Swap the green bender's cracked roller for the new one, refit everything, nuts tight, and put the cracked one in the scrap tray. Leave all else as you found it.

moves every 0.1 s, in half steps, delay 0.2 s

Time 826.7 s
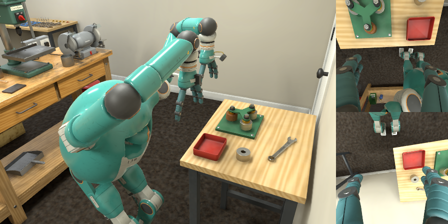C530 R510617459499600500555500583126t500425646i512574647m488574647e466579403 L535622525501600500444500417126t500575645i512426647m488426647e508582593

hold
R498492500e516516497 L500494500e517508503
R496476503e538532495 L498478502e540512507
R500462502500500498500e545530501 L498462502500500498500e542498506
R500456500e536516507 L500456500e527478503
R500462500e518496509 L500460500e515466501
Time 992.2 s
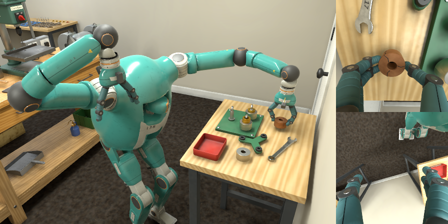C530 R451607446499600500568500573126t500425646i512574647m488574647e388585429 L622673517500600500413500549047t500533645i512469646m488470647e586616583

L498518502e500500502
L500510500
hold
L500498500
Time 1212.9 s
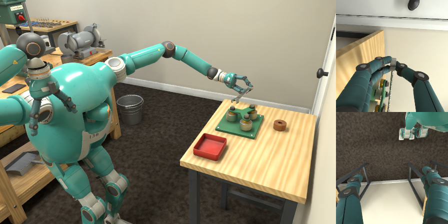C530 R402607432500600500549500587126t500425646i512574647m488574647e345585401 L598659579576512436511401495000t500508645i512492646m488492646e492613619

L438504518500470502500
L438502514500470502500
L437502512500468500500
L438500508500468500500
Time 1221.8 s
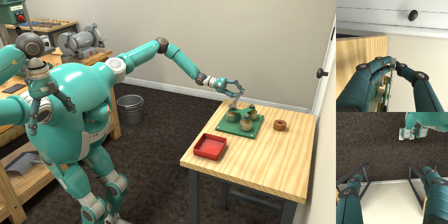C530 R402607432500600500549500587126t500425646i512574647m488574647e345585401 L588662576586512450512401498000t500508645i512493646m488491646e483609628

L529498490498508502500t500471481i500522488m500524487
hold
hold
hold
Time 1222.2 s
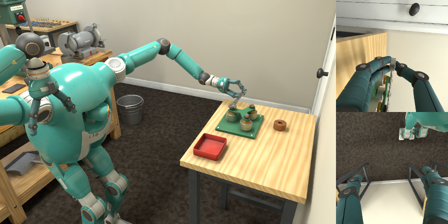C530 R402607432500600500549500587126t500425646i512574647m488574647e345585401 L590662575582511444512401497000t500507644i512491646m488491646e486610626

L527498491498504502500
L534498485498510502500
L530498488
L521498492498502502500
hold
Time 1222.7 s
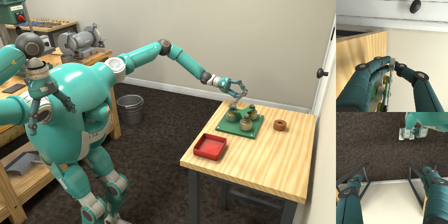C530 R402607432500600500549500587126t500425646i512574647m488574647e345585401 L592662574579512440512401496000t500506644i512491646m488490647e487612624

hold
L526498489498502502500
L533498483498508502500
L530498486498506502500
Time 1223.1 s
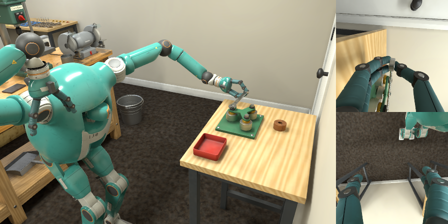C530 R402607432500600500549500587126t500425646i512574647m488574647e345585401 L593662573578512439512401496000t500506643i512491646m488490647e488612624

hold
hold
hold
L526498489498504500500
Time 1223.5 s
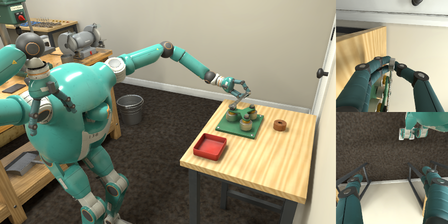C530 R402607432500600500549500587126t500425646i512574647m488574647e345585401 L595662572575512435512401495000t500506643i512490646m488490647e490613621

L533498481498510500500
L530498484498506502500
L520498490
hold
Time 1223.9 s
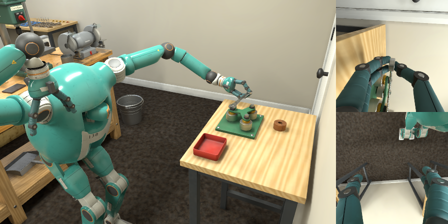C530 R402607432500600500549500587126t500425646i512574647m488574647e345585401 L596662570572511432511401495000t500506643i512490646m488490647e492615619

L517498493498498502500
hold
hold
L526498487498504502500
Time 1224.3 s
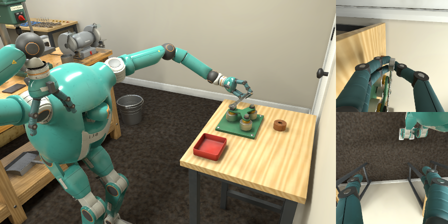C530 R402607432500600500549500587126t500425646i512574647m488574647e345585401 L597662570571512431511401495000t500506643i512490646m488489647e493616618

L533498479498510502500
hold
L520498488
L517496491498498502500
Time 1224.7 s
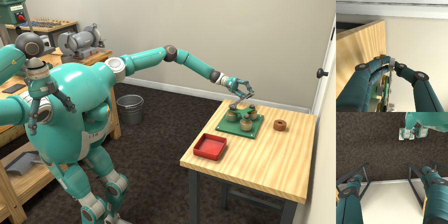C530 R402607432500600500549500587126t500425646i512574647m488574647e345585401 L599662568567512427511401494000t500506643i512490646m488489647e495618615

hold
hold
L510498498498496502500
L505498503
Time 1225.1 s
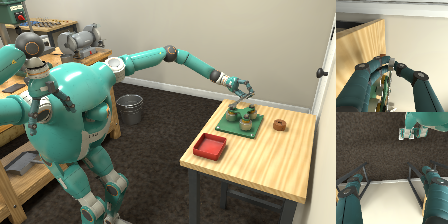C530 R402607432500600500549500587126t500425646i512574647m488574647e345585401 L599662568567512427511401494000t500506643i512490646m488489647e495618614

L500500508498494502500
L494500511498492502500
L492500512498490502500
L494500511498492502500
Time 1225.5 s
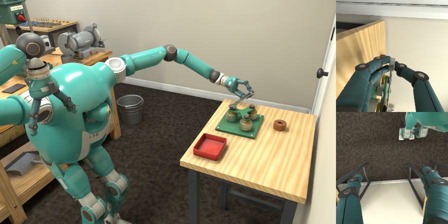C530 R402607432500600500549500587126t500425646i512574647m488574647e345585401 L598662569569512428511401494000t500506644i512491646m488490647e494617616

L496500509498494502500
L497500505500496502500
L501498504
L507498503498502500500
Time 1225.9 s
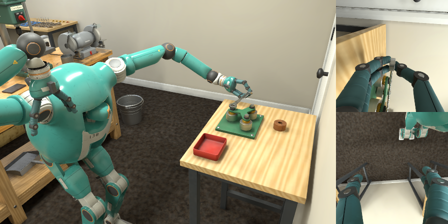C530 R402607432500600500549500587126t500425646i512574647m488574647e345585401 L597662572572512432512401495000t500507644i512491646m488490647e492615619

L509500502498504500500
L509500504
hold
L502498502
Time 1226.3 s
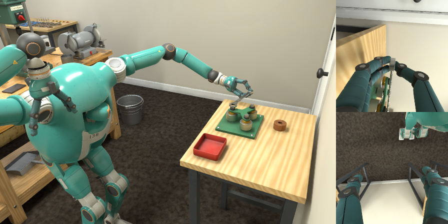C530 R402607432499600500549500587126t500425646i512574647m488574647e345585401 L598662573571512431512401495000t500507644i512491646m488490647e492616618

hold
hold
L505498507
L509494517
L510486518
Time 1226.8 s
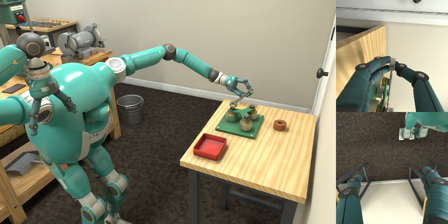C530 R402607432500600500549500587126t500425646i512574647m488574647e345585401 L599662573571512431512401495000t500507644i512491646m488490647e493616618

L507480515
L504484509
hold
hold
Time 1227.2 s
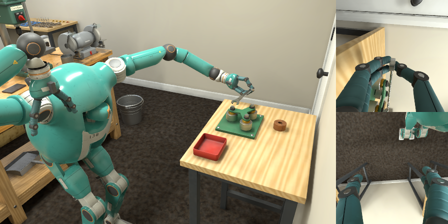C530 R402607432500600500549500587126t500425646i512574647m488574647e345585401 L600659576571512431512401495000t500507644i512491646m488490647e493616617

hold
L500482500
L500464500
L500458500
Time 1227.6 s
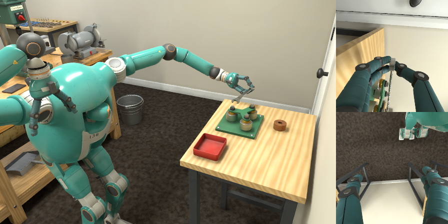C530 R402607432500600500549500587126t500425646i512574647m488574647e345585401 L601659577571512431512401495000t500507644i512491646m488490647e493616617

L498464500
L500476500
L500490500
hold
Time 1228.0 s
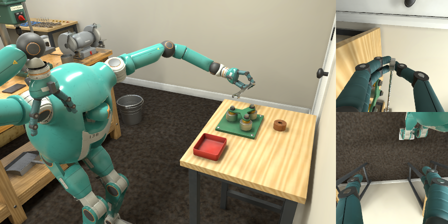C530 R402607432500600500549500587126t500425646i512574647m488574647e345585401 L601651577571513431512401495000t500507644i512491646m488490647e491612619

hold
hold
B502504500
B506509500
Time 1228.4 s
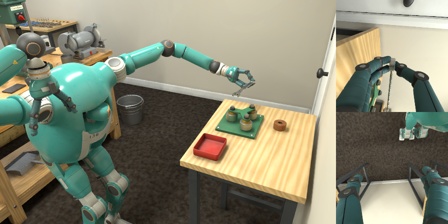C530 R402607432499600500549500587126t500425646i512574647m488574647e345585401 L601650577571512431512401495000t500507644i512491646m488490647e491611619

B510516499
Lt500472481i500523488m500524487 B514522499
B517527499
B519530498
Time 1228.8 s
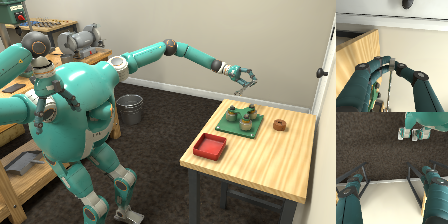C530 R407607434500600500549500587126t500425646i512574647m488574647e349585403 L605649579571512431512401495000t500507644i512491646m488490647e495611621

B520533498
B521534498
B521534499
B520533499
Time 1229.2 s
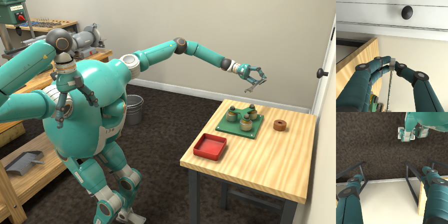C530 R421607442500600500550500587126t500425646i512574647m488574647e361585410 L620650585571512430512401495000t500507644i512491646m488490647e508611628

B519530499
B516526498
B513520499
B509515499
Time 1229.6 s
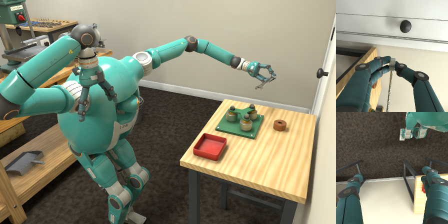C530 R435607450499600500550500586126t500425646i512574647m488574647e376585418 L635650593571512430512401495000t500507644i512491646m488490647e524611636

B505508500
hold
hold
hold
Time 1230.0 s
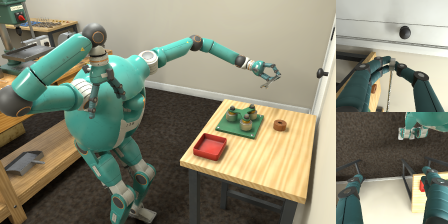C530 R441607453499600500550501586126t500425646i512574647m488574647e383585422 L641650595570512430512401495000t500507644i512491646m488490647e531611639

hold
hold
L485504495
L464508484
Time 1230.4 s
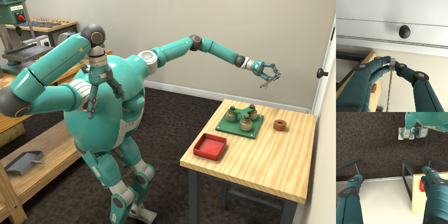C530 R440607453500600500550500586126t500425646i512574647m488574647e382585422 L640650595570512430512401495000t500507644i512491646m488490647e531611639

L440516475
L420522465
L398528457
L384530449
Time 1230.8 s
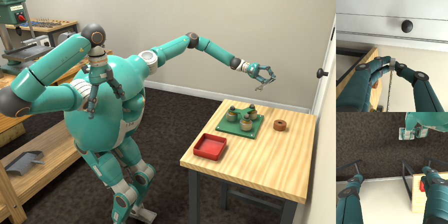C530 R440607453500600500550500586126t500425646i512574647m488574647e383585422 L631652591571512430512401495000t500507644i512491646m488490647e527609644

L391528450502502500500
L406524457
L433518468
L455512480
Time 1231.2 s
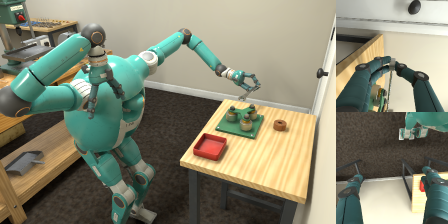C530 R440607453500600500550500586126t500425646i512574647m488574647e383585422 L608658581571512431511401494000t500507644i512491646m488490647e517604653

L480504490
L493502495
hold
hold
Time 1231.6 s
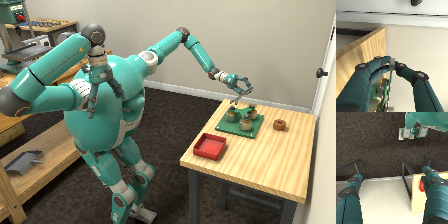C530 R440607453500600500550500586126t500425646i512574647m488574647e383585422 L600660578571512431511401494000t500507644i512491646m488490647e515603655

L502496498
L503494495498500500500
L501498494
L499504494
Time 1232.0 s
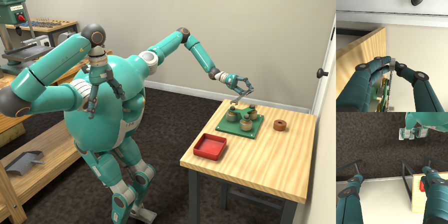C530 R440607453500600500550500586126t500425646i512574647m488574647e383585422 L600659577571512431511401494000t500507644i512491646m488490647e515603655

L499506496
L497506496
L497506494
L497504493
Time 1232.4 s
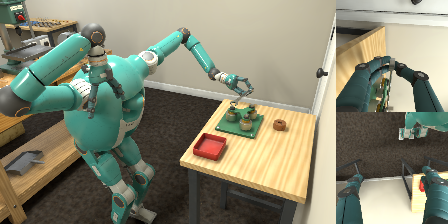C530 R440607453500600500550500586126t500425646i512574647m488574647e383585422 L600660576571511431511401495000t500507644i512491646m488490647e515604654

L497504493
L497502493
L495502493
L495500493
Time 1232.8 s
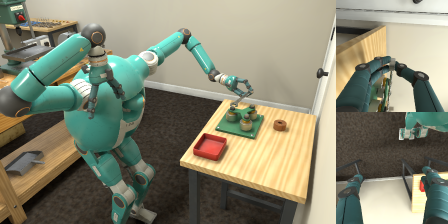C530 R440607453500600500550500586126t500425646i512574647m488574647e383585422 L599661575571511431511401495000t500507644i512491646m488490647e516604654

hold
Lt500471480i500522489m500524488
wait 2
L497500496
L493500495
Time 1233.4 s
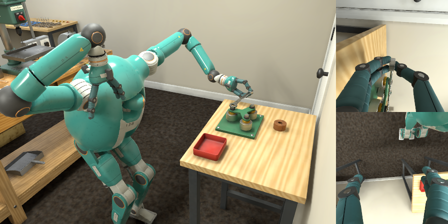C530 R440607453500600500550500586126t500425646i512574647m488574647e383585422 L598661574571511431511401495000t500506644i512491646m488490647e517605653

L492500491
L494500491
L496500491
L500498490498504500500
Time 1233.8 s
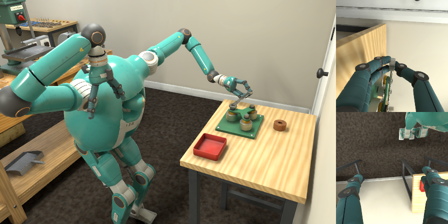C530 R440607453500600500550500586126t500425646i512574647m488574647e383585422 L597661573571511431511401495000t500506644i512491646m488490647e517605653

L517498480498514500500
L530500474500524500500
L523500481
L514498487500506502500t500474483i500524487m500526486
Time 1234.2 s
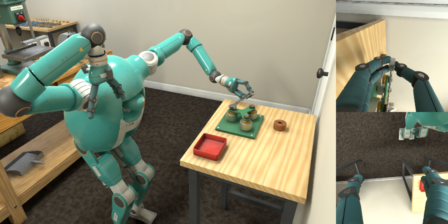C530 R440607453500600500550500586126t500425646i512574647m488574647e383585422 L599661569566511426510401495000t500506643i512490646m488490647e518605652

hold
hold
L517500480
L522500475498498500500
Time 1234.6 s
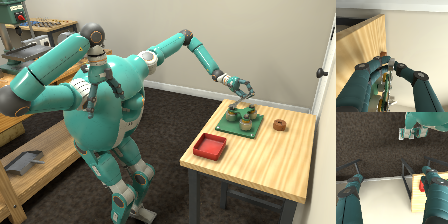C530 R440607453500600500550500586126t500425646i512574647m488574647e383585422 L599661569562511422510401494000t500506643i512490646m488489647e520606651

L520500476
L517498480500500502500
L515498483
hold
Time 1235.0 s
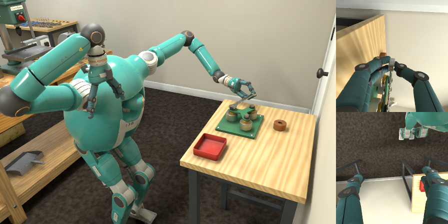C530 R440607453500600500550500586126t500425646i512574647m488574647e383585422 L600662568563510423509401494000t500506643i512490646m488489647e521607650

hold
L517498480500502502500
L522498477500506502500
L520500478
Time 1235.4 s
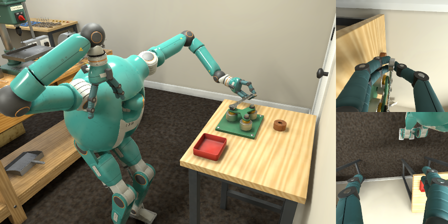C530 R440607453500600500550500586126t500425646i512574647m488574647e383585422 L601661567562511422509401494000t500506643i512490646m488489647e521607650

hold
hold
hold
L518498478498506500500e515500483
L523498473498512500500
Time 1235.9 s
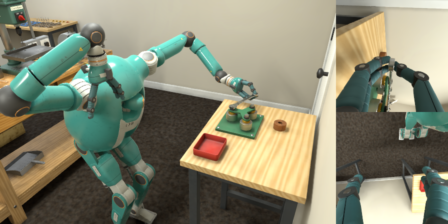C530 R440607453500600500550500586126t500425646i512574647m488574647e383585422 L602662566560511421509401493000t500506643i512490646m488489647e522608649

L522498475500508502500
hold
hold
L518496478498504502500
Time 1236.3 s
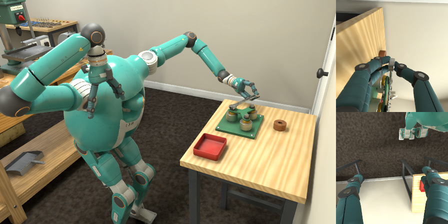C530 R440607453500600500550500586126t500425646i512574647m488574647e383585422 L603662564555511417509401493000t500506643i512490646m488489647e524608647

L523498471498508502500
hold
hold
hold
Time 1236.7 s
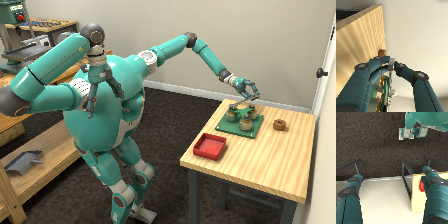C530 R440607453500600500550500586126t500425646i512574647m488574647e383585422 L604662563552511415509401493000t500505643i512490646m488489647e526609645

hold
L518498476500500502500
L519498474
L519498474
hold
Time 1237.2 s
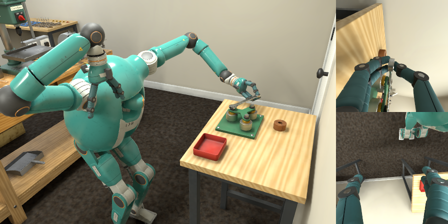C530 R440607453500600500550500586126t500425646i512574647m488574647e383585422 L604662563552511415509401493000t500505642i512489646m488488647e526609645

hold
L510498488500496502500
L502498498500494502500
L495500507500492502500
L488500512500492502500
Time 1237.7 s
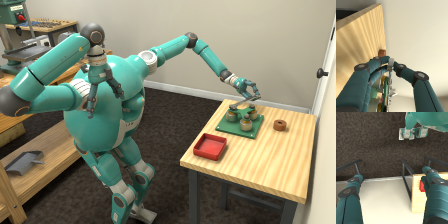C530 R440607453500600500550500586126t500425646i512574647m488574647e383585422 L604661563553511416509401493000t500504642i512488647m488488647e526609645

L488500512500494502500
L490500512500494500500
L494500509500494500500
L497500507
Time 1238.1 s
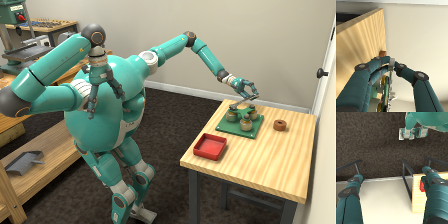C530 R440607453499600500550500586126t500425646i512574647m488574647e383585422 L603661565557511418509401493000t500505643i512490646m488489647e523608648

L503500506
L507500505500502502500
L511498506
L514498510500502500500
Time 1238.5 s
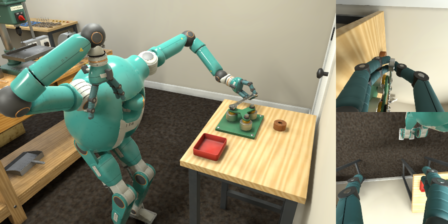C530 R440607453500600500550500586126t500425646i512574647m488574647e383585422 L602661566559511420509401493000t500506643i512490646m488489647e522607649

L512500508
Lt500474483i500524488m500526487
hold
hold
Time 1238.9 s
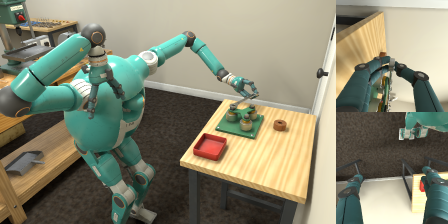C530 R440607453500600500550500586126t500425646i512574647m488574647e383585422 L604661567557511419509401493000t500506643i512490646m488489647e523608648

L506498509
L511494516
L514484518
L511478512
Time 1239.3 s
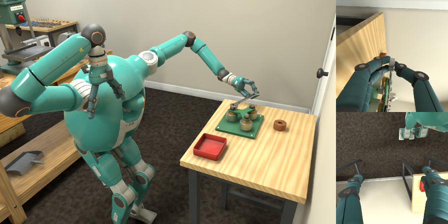C530 R440607453500600500550500586126t500425646i512574647m488574647e383585422 L605661568557511419509401493000t500506643i512490646m488489647e523608648

L505484507
hold
hold
hold
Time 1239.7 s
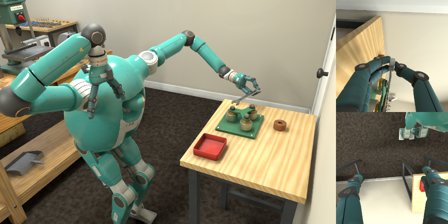C530 R440607453500600500550500586126t500425646i512574647m488574647e383585422 L607658571557511419509401493000t500506643i512490646m488489647e521607649

L500488500
L498474500t500473482i500523489
L493462503498500500500
L485460507
L480472512
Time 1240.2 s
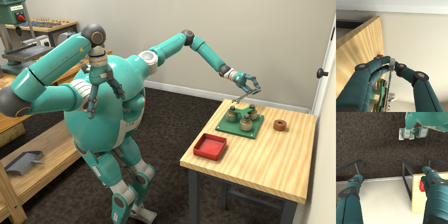C530 R440607453499600500550500586126t500425646i512574647m488574647e383585422 L607655571557511419509401493000t500506643i512490646m488489647e520606650

L476486511
L485496507
hold
hold
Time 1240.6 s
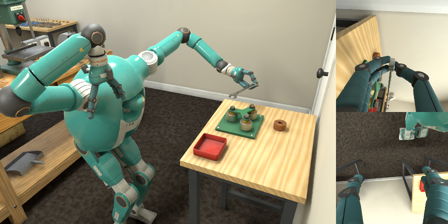C530 R440607453500600500550500586126t500425646i512574647m488574647e383585422 L602649573557511419509401493000t500505643i512490646m488489647e515603654

hold
B501502498
B503508494
B505514489
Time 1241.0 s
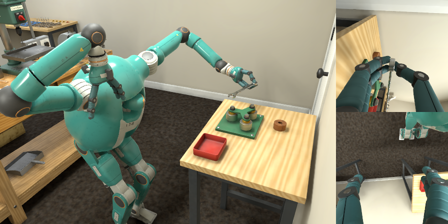C530 R440607453499600500550500586126t500425646i512574647m488574647e383585422 L602649573557511419509401493000t500505643i512490646m488489647e515603654

B508519485
B510524482
B512528479
B513531476
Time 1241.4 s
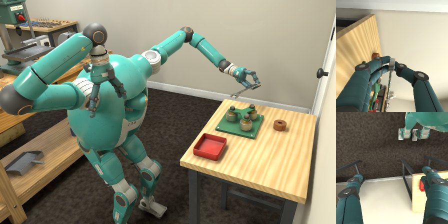C530 R442607456500600500553500585126t500425646i512574647m488574647e383585427 L607649571555511417509401493000t500505643i512490646m488489647e522603655

B514534475
B515535474
B515535473
B515535473
